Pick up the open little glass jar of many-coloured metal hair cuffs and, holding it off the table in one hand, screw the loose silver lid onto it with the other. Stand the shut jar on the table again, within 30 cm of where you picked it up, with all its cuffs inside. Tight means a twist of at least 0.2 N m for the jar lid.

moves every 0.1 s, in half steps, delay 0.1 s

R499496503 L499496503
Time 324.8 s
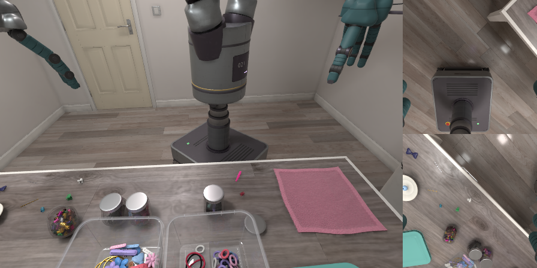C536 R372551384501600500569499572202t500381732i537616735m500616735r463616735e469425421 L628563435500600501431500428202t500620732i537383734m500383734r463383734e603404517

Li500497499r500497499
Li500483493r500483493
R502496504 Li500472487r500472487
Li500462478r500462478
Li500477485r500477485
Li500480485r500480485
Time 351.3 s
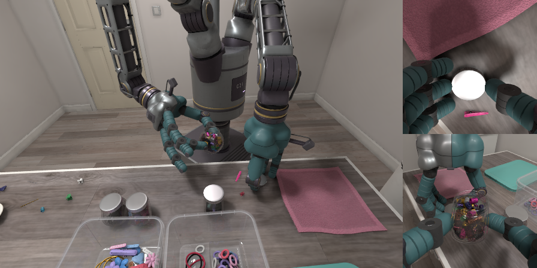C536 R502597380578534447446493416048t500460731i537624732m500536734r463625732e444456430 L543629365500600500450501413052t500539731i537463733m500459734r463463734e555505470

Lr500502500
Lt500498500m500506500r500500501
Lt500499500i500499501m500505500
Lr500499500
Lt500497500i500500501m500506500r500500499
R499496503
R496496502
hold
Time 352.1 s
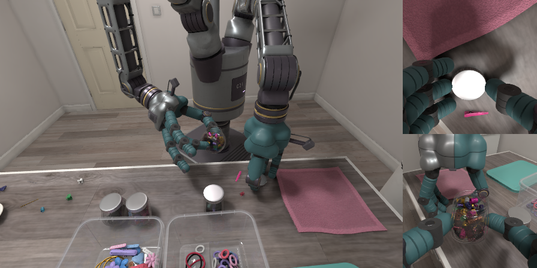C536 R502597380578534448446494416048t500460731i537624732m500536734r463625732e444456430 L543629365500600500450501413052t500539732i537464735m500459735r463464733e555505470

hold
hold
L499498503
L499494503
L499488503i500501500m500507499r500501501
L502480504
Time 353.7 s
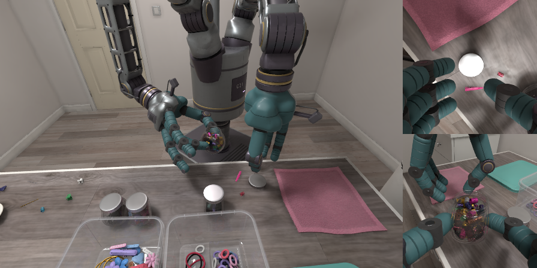C536 R502597380578534448446494416048t500460731i537624732m500536734r463625732e444456430 L540603366500600499448499414045t500538731i537465734m500464734r463465734e554485475

L472420515502504499500
L465422516
L458428519503502501500
L452434520503504501500
L442442522
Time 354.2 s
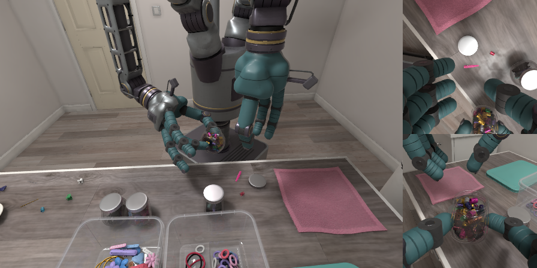C536 R502597380578534448446494416048t500460731i537624732m500536734r463625732e444456430 L531583369500600499446499416045t500538731i537465734m500464734r463465734e549474479

L435452527502504499500
L432466529
L435478527500502500500
L441490525500504500500
L450494521
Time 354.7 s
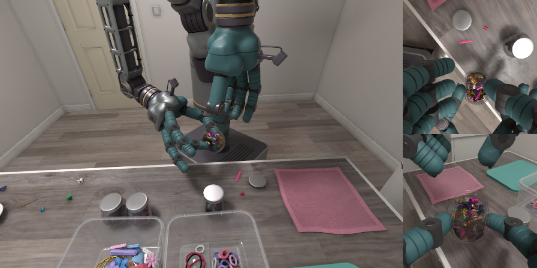C536 R502597380578534448446494416048t500460731i537624732m500536734r463625732e444456430 L514574375501600499443500418045t500538731i537465734m500464734r463465734e540468484

L459498516501502502500
L469500514e492516493
L481500511
L490498507
hold
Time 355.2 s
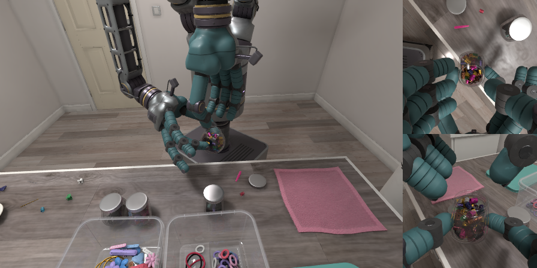C536 R502597380578534448446494416048t500460731i537624732m500536734r463625732e444456430 L505575378500600500442500419045t500538731i537465734m500464734r463465734e538468484

L498496505
L500496504
hold
L502496504500502500500t500504500i500496500m500497500r500496500
R497496503 L507496501500506500500t500510500i500491500m500491500r500491500
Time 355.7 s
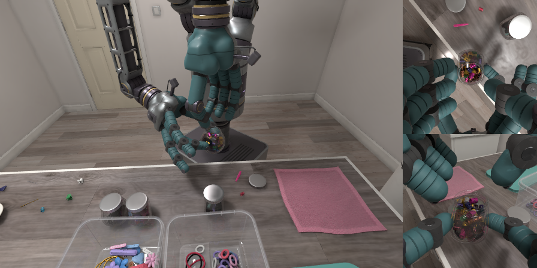C536 R502597380578534448446494416048t500460731i537624732m500536734r463625732e444456430 L505575378500600500441500419046t500538731i537464734m500464734r463464734e538468484

R493496503 L514496498500512500500t500511500i500489500m500489500r500489500
R486496504 L528496494500524500500
R480496505 L540496491500532500500
R475496503 L545498488500536500500
R470496503 L547502487500538500500
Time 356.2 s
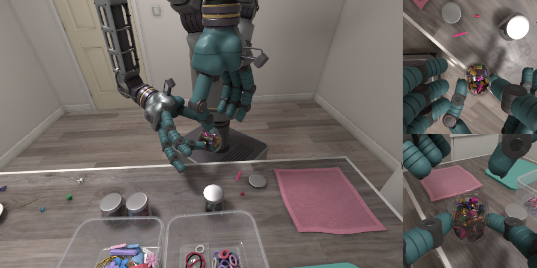C536 R498597380578534448446493416048t500460731i537624732m500536734r463625732e443457431 L513575375500600500424500435067t500549731i537453734m500453734r463454734e543470482

R471496504 L545506488500538500500
R474496505 L543510489498538501500
R479494503 L541512488498536501500
R486496502 L541516488500536500500
R491496504 L539520489500536500500
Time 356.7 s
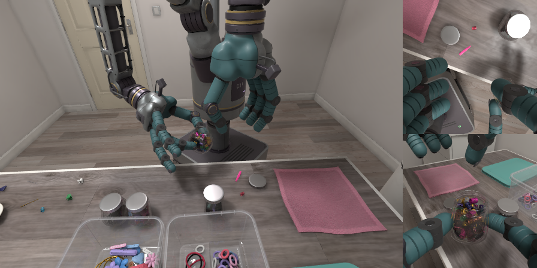C536 R491597380578534448446494416048t500460731i537624732m500536734r463625732e441457431 L525579371500600500406500467067t500549731i537453734m500453734r463453734e550475479

R495496502 L537524490499538498500
L533528491497538499500
L532530492498536501500
L528532494500536500500
R499496503 L526536495499536498500
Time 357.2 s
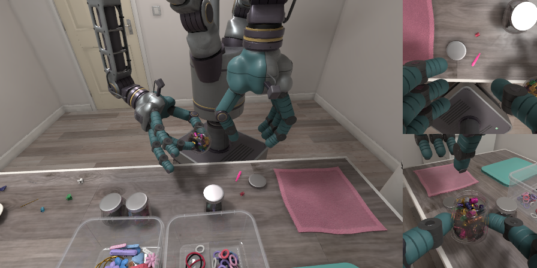C536 R491597380578534448446494416048t500460731i537624732m500536734r463625732e440457432 L534587368500600501400500503067t500549731i537453734m500453734r463453734e556482476

L522538495497536499500
L520538495497536499500
L519540498498538501500
L514540498500538500500
L514542498499536498500
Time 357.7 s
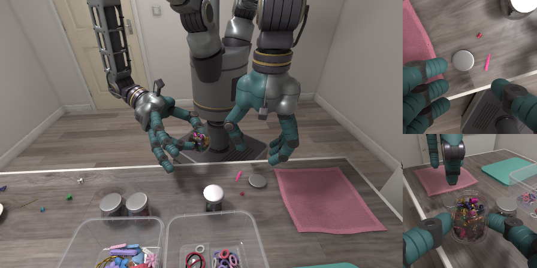C536 R491597380578534447446494416048t500460731i537624732m500536734r463625732e440457432 L539599366500600501408500539067t500549731i537453734m500453734r463453734e559489473

L511544499497536499500
L509542500498536501500
L507542501498536501500
L505544502497536499500
L505542502497538499500
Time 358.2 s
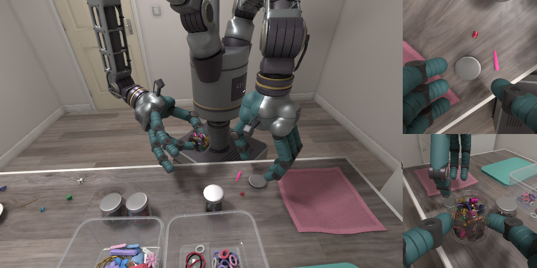C536 R491598380578534447446494416048t500460731i537624732m500536734r463625732e440457432 L541612365500600500427500569067t500549731i537453734m500453734r463453734e561497472

L503536503500538500500
L501530502500536500500
L502524504497532499500
L502518504497528499500
L500510504498520501500
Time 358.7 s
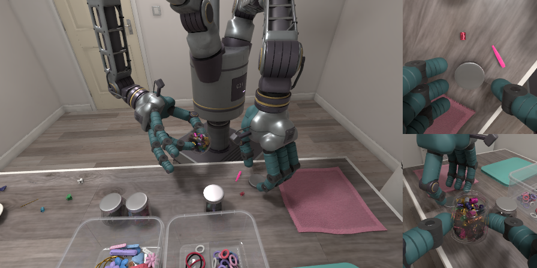C536 R491597380578534448446494416048t500460731i537624732m500536734r463625732e440457432 L542621364500600500454500589067t500549731i537453734m500453734r463453734e562503471

L499504503500510500500
L502498504500504500500
hold
hold
L500496504
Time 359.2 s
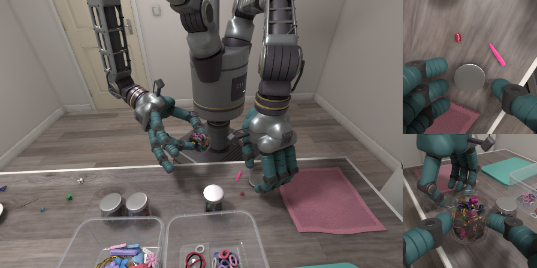C536 R491598380578534448446494416048t500460731i537624732m500536734r463625732e440457432 L542622364500600500459500591067t500549731i537453734m500453734r463453734e562504470

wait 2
L500502504
L500510504
L502518504
L501518502
L499516503
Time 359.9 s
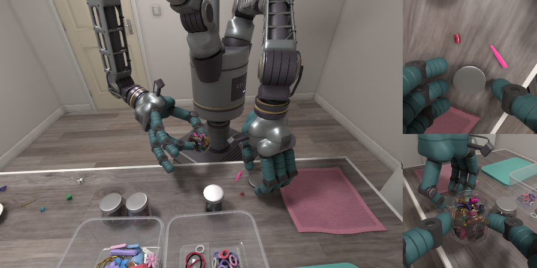C536 R491598380578534447446494416048t500460731i537624732m500536734r463625732e440457432 L542626364500600501459499591067t500549731i537453734m500453734r463453734e562507470

L500512504t500498500i500502500m500502500r500503500
L500506504t500496500i500505500m500505500r500505500
L502500504
L500498504t500496500i500505500m500504500r500505500
Lt500496500i500504500m500504500r500505500
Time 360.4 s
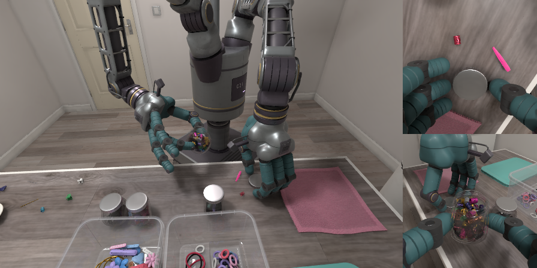C536 R491597380578534447446494416048t500460731i537624732m500536734r463625732e440457432 L542629364500600500459500591059t500546731i537458734m500458734r463458734e562509470

Lt500496500i500504500m500504500
Lt500496500
L499498507t500498500i500501500m500501500r500501500
L500498513t500496499i500501500m500502500r500501500
L498498521t500495499i500502500r500502500
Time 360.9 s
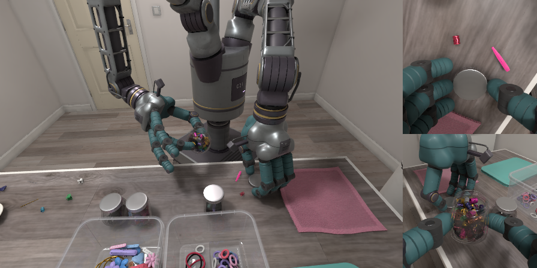C536 R491598380578534448446494416048t500460731i537624732m500536734r463625732e440457432 L542629365500600500459500591053t500542731i537462734m500460734r463461734e562507470

L498498529m500503500e517476503
L498498538500500500500t500495499i500503499m500506499r500503499e520466506
L497498547r500503499e521460508
L498498549i500502500m500507499
L498498549r500501500
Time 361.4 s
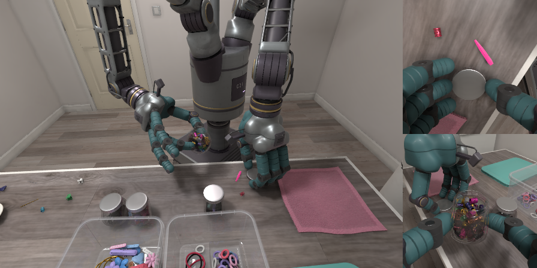C536 R491597380578534448446494416048t500460731i537624732m500536734r463625732e440458431 L541629374500600499459501591051t500539731i537465733m500459735r463465733e568492473

L497498547t500499501i500500501m500506499r500499501
L497498547m500505499
L499498540
L500498533t500498500i500501500m500506499r500501500
L498498521t500499500m500505499
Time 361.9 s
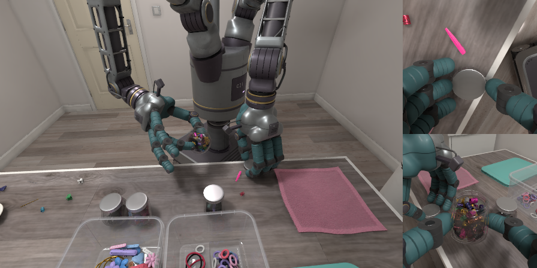C536 R491598380578534448446494416048t500460731i537624732m500536734r463625732e440458431 L541629385500600499459501591052t500540732i537465734m500459735r463464734e571482476

L498498514i500500499m500504500
Lt500499500i500499500m500501500r500499500
L500498504500500500500t500501500m500499500
L500500504497500499500t500502500i500498501m500499500r500498500
L500500504495500498500t500503500i500497500m500498500r500497500
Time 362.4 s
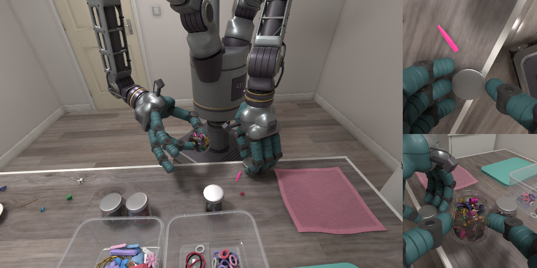C536 R491598380578534448446494416048t500460731i537624732m500536734r463625732e440457431 L540629387501600498459502591054t500541732i537464734m500458735r463463734e571480477

L499502503491500495500t500503500i500496500m500497500r500496500
L499502503489500494500t500506500i500492500m500494500r500493500
L499502503489500494500t500507500m500492500r500492500
L499502503489500494500t500504500m500493500r500492501
L497500503491500495500m500495500r500494501
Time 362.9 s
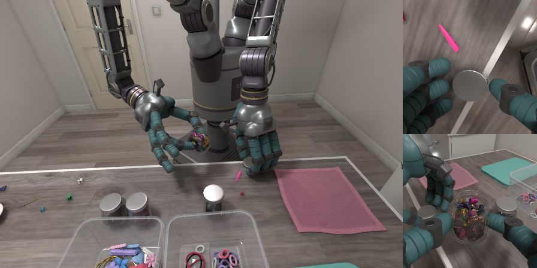C536 R491598380578534448446494416048t500460731i537624732m500536734r463625732e440458431 L540630387505599489459513590068t500548732i537456734m500452735r463456734e567473479

L499498503494502496500i500498500m500499500
Lm500504500
Li500499500m500505500r500501500
Lr500502500
hold
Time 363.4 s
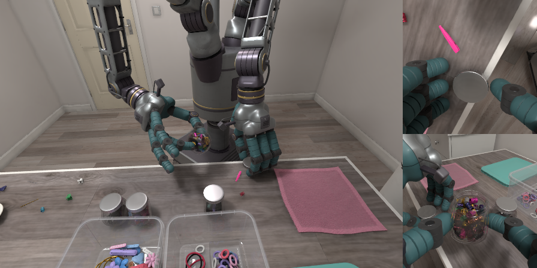C536 R491598380578534448446494416048t500460731i537624732m500536734r463625732e440457431 L540630387507599486460516590065t500548732i537455734m500454735r463454735e565472480

Lm500501500r500502500
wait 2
L500498504501500502500
Lt500495500i500505500m500506500r500506500
Li500510500m500510500
Lt500495500m500505500
Lt500495500i500505500m500505500r500506499
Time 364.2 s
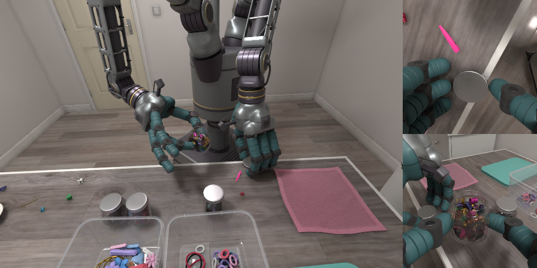C536 R491598380578534448446494416048t500460731i537624732m500536734r463625732e440457431 L540630387506599486460515590056t500545732i537461734m500460735r463457735e565472480

Lt500500499i500503501m500500499r500506500
hold
Lt500497499i500501500m500502499r500499500
Lt500493499i500501499m500504499r500499499
Lt500491498i500503498m500506499r500500499
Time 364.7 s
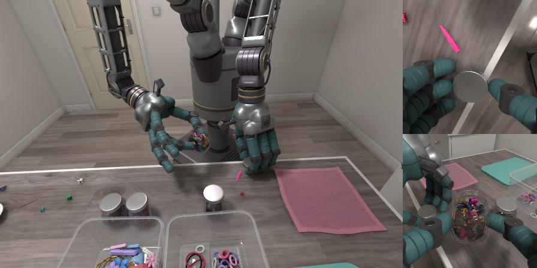C536 R491598380578534448446494416048t500460731i537624732m500536734r463625732e440457431 L540630387506599486460516590056t500544732i537464735m500460734r463462735e565472480

Lt500492499r500501500
Lt500494499r500502500
Li500501500m500507499
Lm500508499
hold
L499496503
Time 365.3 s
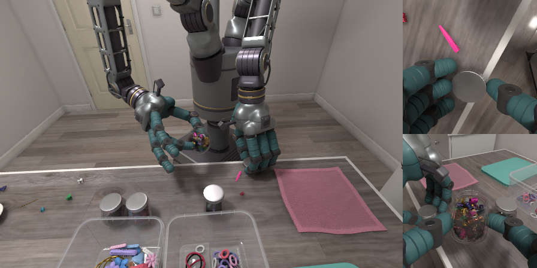C536 R491598380578534448446494416048t500460731i537624732m500536734r463625732e440457431 L540630387506599486460515590054t500541731i537467733m500459735r463462734e565472480

Rt500525493m500459483 L499492503
L499486503i500501500r500502499
L500480504
L500476504
L499474503
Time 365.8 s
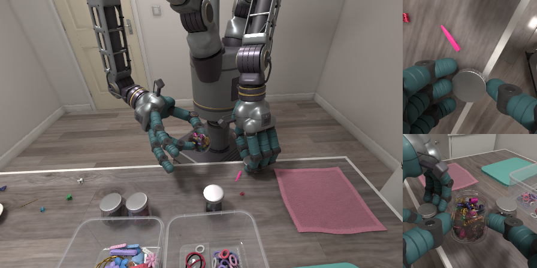C536 R491597380578534448446494416048t500460732i537624732m500536734r463625732e440457431 L540627387506599486460515590054t500541731i537468733m500459735r463464733e566470481

L499470498
L499468494
L500470491
L501474488
L500480491
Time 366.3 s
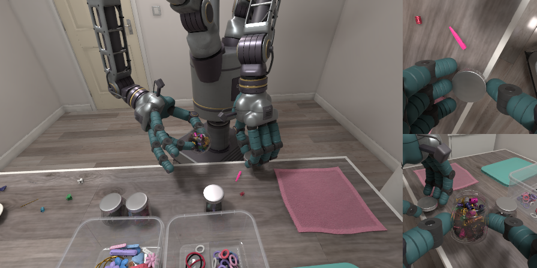C536 R491598380578534448446494416048t500460732i537624732m500536734r463625732e440457431 L540620385506599486460515590053t500541731i537468733m500459735r463464733e566468482

L500488496
hold
L502498504500500500500
hold
L499494503500496500500
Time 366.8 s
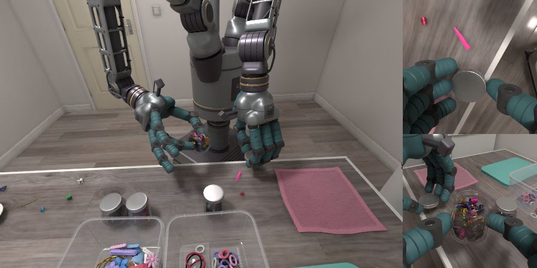C536 R491598380578534448446494416048t500460732i537624732m500536734r463625732e440457431 L540619384506599487460514590053t500541731i537468733m500459735r463464733e567468482

L499488503500494500500
L498480501500488500500
L498472501499478498500
L498464501499470498500
L498456501499466498500
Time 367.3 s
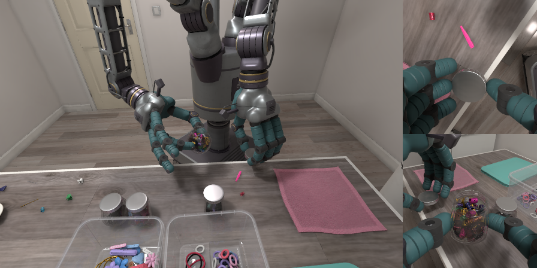C536 R491598380578534447446494416048t500460732i537624732m500536734r463625732e440457431 L540615384508599488445515582053t500541731i537468733m500459735r463464733e563465483

L497454499499464498500
L496454500499462498500
L496454500499462498500
L496454500499464498500
R502494504 L496456502501464497500
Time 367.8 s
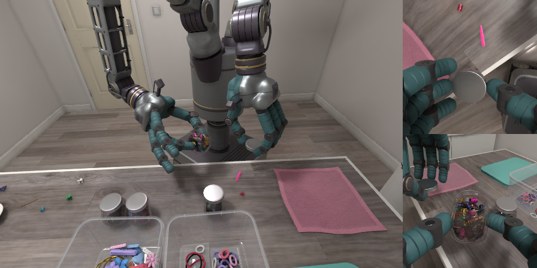C536 R491598380578534447446494416048t500460732i537624732m500536734r463625732e440457431 L539603383513599491420516558053t500541731i537468733m500459735r463464733e555461485

R504496505 L496456500501462497500e477510497
R509496505 L493456499499462498500
R515498504 L493456499499464498500
R522498505 L491456500499464498500
R527498507 L491454500499464498500
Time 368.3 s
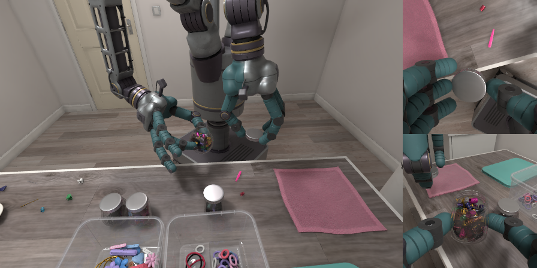C536 R494598381578534447446493416048t500460732i537624732m500536734r463625732e441457431 L538591382517599496405517526053t500541731i537468733m500459735r463464733e549461486

R532498507 L489456501501464497500
R536498508 L487456500502464499500
R537498509 L485460500499462498500
R537498509 L482460499499462498500
R538498511 L474464501499464498500
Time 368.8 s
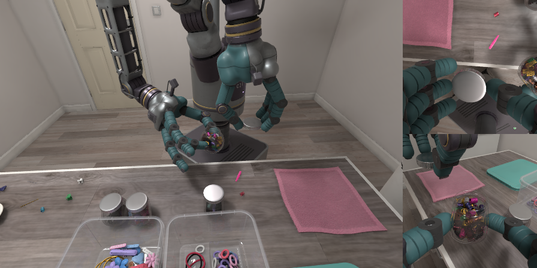C536 R503599382578534447446493416048t500460732i537624732m500536734r463625732e444457429 L534581382518598502402518490053t500541731i537468733m500459735r463464733e543464485

R539500509 L469470499499464498500
R536498508 L467480500499464498500m500509497
R535498508 L466490502501464497500
R532498507 L466498502499464498500
R527498507 L470506503499464498500
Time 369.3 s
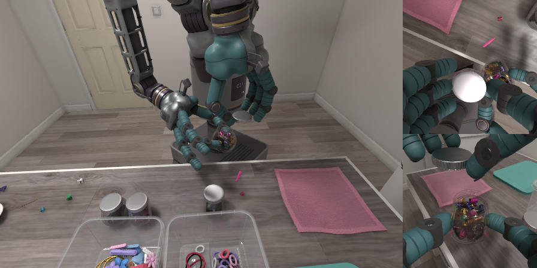C536 R513600384578534447446493416048t500460732i537624732m500536734r463625732e447458427 L525576381518598508412520456053t500541732i537468733m500459735r463464733e535473482

R523496507 L479510503500464500500
R518498505 L486508504500468500500
R512498503 L491506504498476501500
R506496504 L493504503498486501500
R504494505 L495498504500494500500
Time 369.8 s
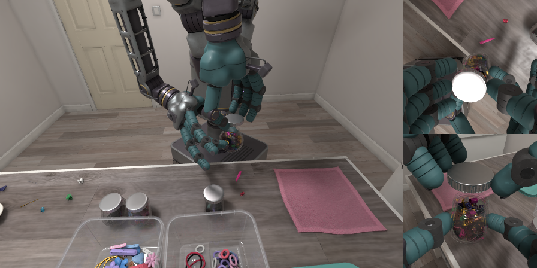C536 R518600384578534447446493416048t500460732i537624732m500536734r463625732e448459426 L521579381516598512427520435053t500541732i537468733m500459734r463464733e533482479

L500496504500498500500
hold
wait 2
R499496503
hold
L501498506
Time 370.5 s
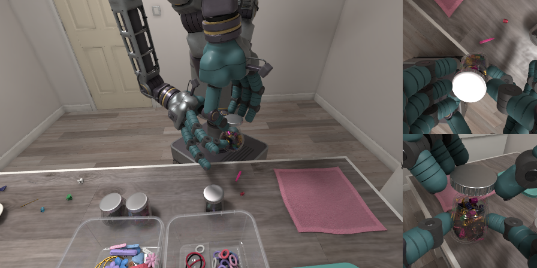C536 R518600384578534448446494416048t500460732i537624732m500536734r463625732e448458426 L521579381516598513427520434053t500541732i537468733m500459734r463464733e533482479

hold
hold
hold
L500502504
L500508504501500502500
L501514506500500504500
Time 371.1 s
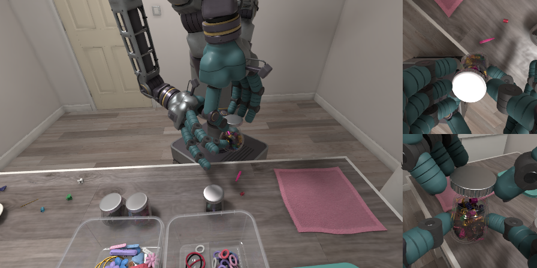C536 R518600384578534448446494416048t500460732i537624732m500536734r463625732e448458426 L520580381515598513427520434053t500541732i537468733m500459734r463464733e534483479

L502516505500500504500
L502514504
L500514504501500502500
L499510503
L500508504
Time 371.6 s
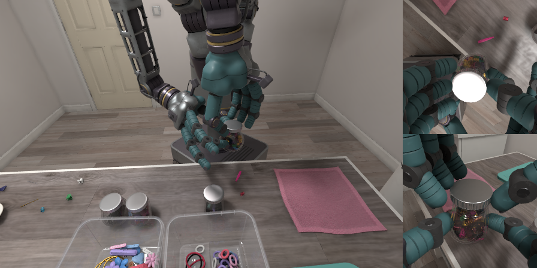C536 R518600384578534448446494416048t500460732i537624732m500536734r463625732e448458426 L521585381513598514427519434053t500541732i537468733m500459734r463464733e535485478

L500504504498500501500
L500502504
L500500504
hold
hold
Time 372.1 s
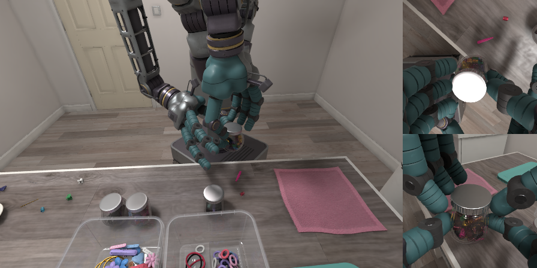C536 R518600384578534448446494416048t500460732i537624732m500536734r463625732e448458426 L521587381513598513427518434053t500541732i537468733m500459734r463464733e535484478

hold
L500496504
hold
Lt500497499m500504499
Lt500501500m500501500
Li500499500m500499500r500499500
Lt500502500i500498500m500498500r500498500
Lt500502500i500497500m500498500r500497500
Lt500503500i500496500m500497500r500496500
Lt500507500i500489501m500494500r500492501
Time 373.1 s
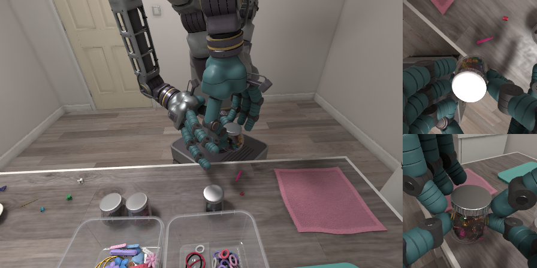C536 R518600384578534448446494416048t500460732i537624732m500536734r463625732e448459426 L520587381513598513427518434058t500543732i537466733m500457735r463462733e535484478

Lt500506500i500489501m500496500r500492501
Li500491501m500498500
Li500495500
L502496504497496503500
L502496505494488507500r500499500
